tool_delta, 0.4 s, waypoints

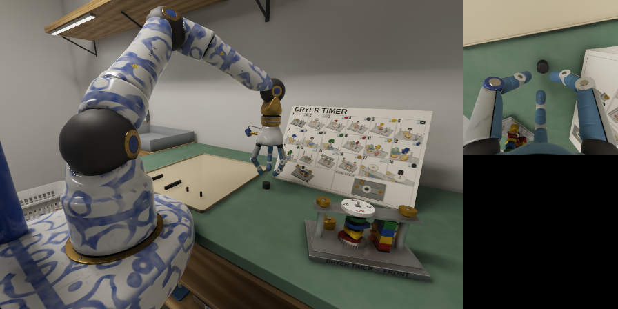R 122 251 661, 0 100 0, 96 0 28, 35, tips 0 -26 146, 22 13 146, -22 13 146. Base. Camera 320, 0 29 96, 100 0 0

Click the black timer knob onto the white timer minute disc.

R513498515500501500501t500500500i499500500m501500500 B500500500
